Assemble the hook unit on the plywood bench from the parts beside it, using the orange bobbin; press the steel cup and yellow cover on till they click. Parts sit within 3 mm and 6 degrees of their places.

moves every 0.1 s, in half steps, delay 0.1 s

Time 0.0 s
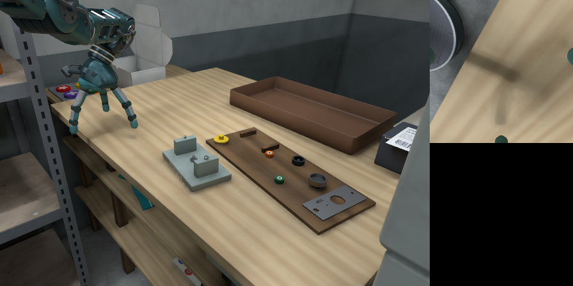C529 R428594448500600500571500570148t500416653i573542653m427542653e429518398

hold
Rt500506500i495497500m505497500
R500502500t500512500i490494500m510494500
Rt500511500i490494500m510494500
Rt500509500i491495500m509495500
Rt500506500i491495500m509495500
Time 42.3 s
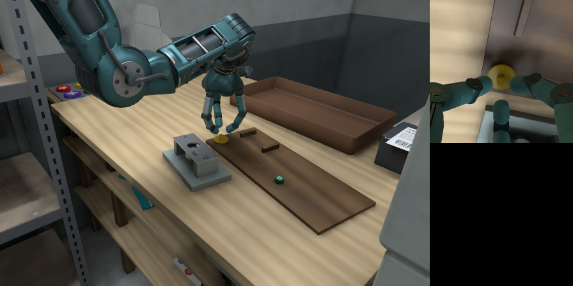C529 R505590433500600500526500403019t500481651i515509651m485509651e462539371

R502510499t500499501i502501502m498501502
R500516500t500501500i499499500m501499500
R500518500t500498501i502501501m498501501
R500518500t500504501i497498501m503498501
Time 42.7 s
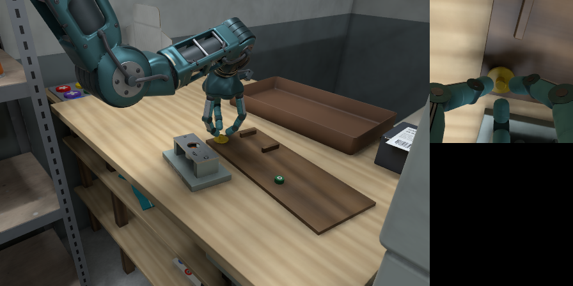C529 R505592433500600500526500403020t500481652i516509652m485509652e462539371

R500516500500502500500
R500512500t500505500i496498500m504498500
Rt500506500i495497500m505497500
Rt500506500i495497500m505497500
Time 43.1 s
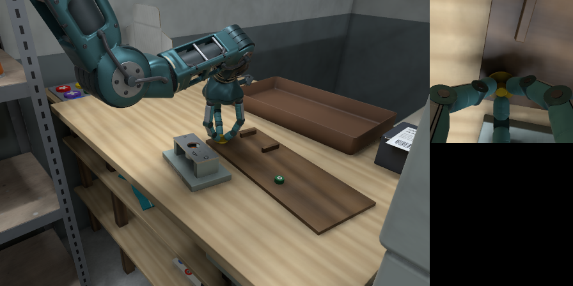C529 R506595434500600500525500403011t500486653i512507653m488507653e462539371

Rt500501500i499499500m501499500
Rt500504497i495497496m505497496
Rt500507496i491495494m509495494
Rt500507496
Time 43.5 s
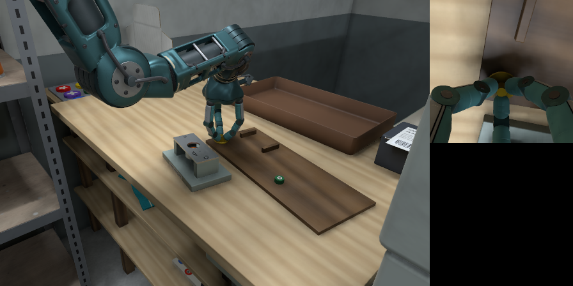C529 R506595434500600500525500403009t500487653i511507652m489506652e462539371

R499494496
R495482493
R493468486
R486458473500502500500
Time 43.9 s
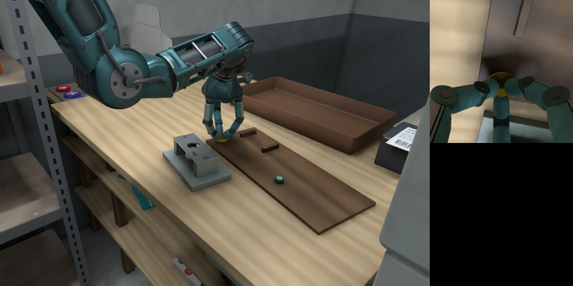C529 R505593433500600500525500403009t500487652i511506652m489506652e461539371

R476450458500504500500
R467444444500506500500
R461450433500506500500
R458464426498506501500
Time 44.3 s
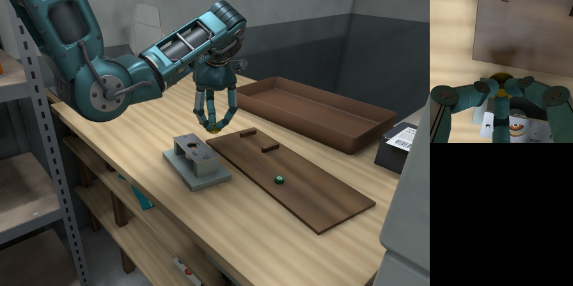C529 R500582423501600501522500402009t500487652i511506652m489506652e456542365

R460482429499506503500
R466496442499506503500
R476508458498504501500
R484518472
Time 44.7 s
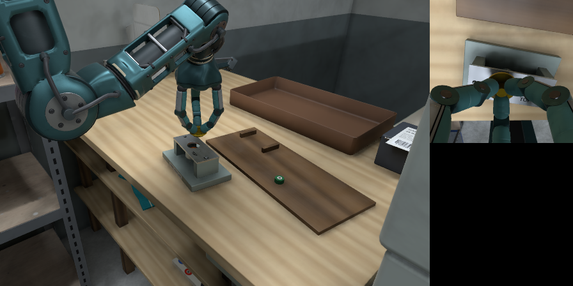C529 R491579409500600500518500402009t500487652i511506652m489506652e445545354

R492520484500502500500
R498514494
R500508500498500501500
hold
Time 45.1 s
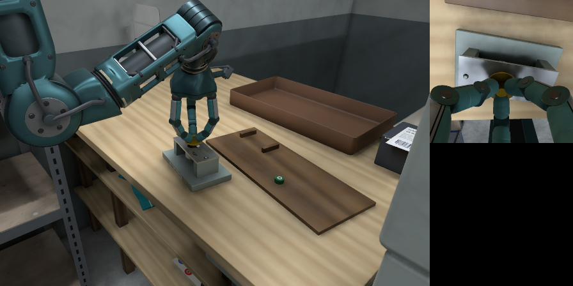C529 R490582407500600500517500401009t500487652i511506652m489506652e442545352

hold
R500500500
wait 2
R500502500
R499504503
R498506501
